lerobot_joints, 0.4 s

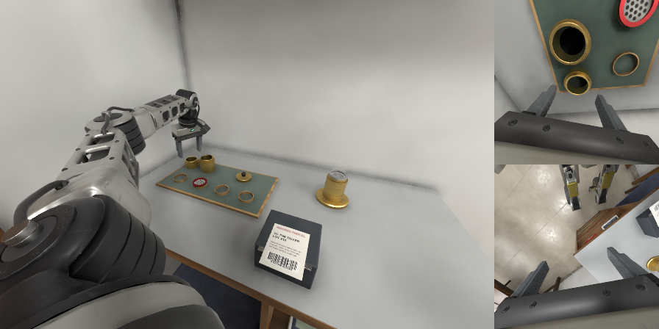R joints 123 41 -73 108 -51 115 -100, 306 -152 303, 0 0 -100, 0 100 0, 110. L joints 109 83 -103 48 -101 90 -118, 327 734 77, -2 19 -98, -99 -12 0, 73. Torso joints 388. Base. Head 52 29. Camera 96 71 388, 54 68 -49, 78 -62 0
{"right_j1.pos": 123.0, "right_j2.pos": 40.5, "right_j3.pos": -73.4, "right_j4.pos": 107.7, "right_j5.pos": -50.8, "right_j6.pos": 115.2, "right_j7.pos": -99.8, "right_grip.pos": 100, "left_j1.pos": 108.6, "left_j2.pos": 82.6, "left_j3.pos": -103.5, "left_j4.pos": 48.4, "left_j5.pos": -101.4, "left_j6.pos": 89.9, "left_j7.pos": -118.0, "left_grip.pos": 66, "t1.pos": 388.4, "forward.pos": 0.0, "left.pos": 0.0, "turn_left.pos": 0.0, "pan.pos": 51.5, "tilt.pos": 29.3}

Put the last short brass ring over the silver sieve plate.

{"right_j1.pos": 123.0, "right_j2.pos": 40.5, "right_j3.pos": -73.4, "right_j4.pos": 107.6, "right_j5.pos": -50.8, "right_j6.pos": 115.2, "right_j7.pos": -99.8, "right_grip.pos": 100, "left_j1.pos": 106.6, "left_j2.pos": 82.8, "left_j3.pos": -104.0, "left_j4.pos": 48.7, "left_j5.pos": -100.1, "left_j6.pos": 87.9, "left_j7.pos": -117.4, "left_grip.pos": 67, "t1.pos": 388.3, "forward.pos": 0.0, "left.pos": 0.0, "turn_left.pos": 0.0, "pan.pos": 51.4, "tilt.pos": 29.4}
